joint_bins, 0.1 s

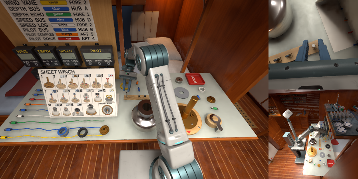R joints -17 45 -2 78 18 89 24, 522 195 88, -56 15 -81, 26 97 0, 22. Torso joints 556. Base. Head -1 47. Camera 3 149 647, 68 -1 -73, -1 -100 0

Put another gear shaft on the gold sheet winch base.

128 130 128 129 128 124 127 62 128 128 128 128 128 128
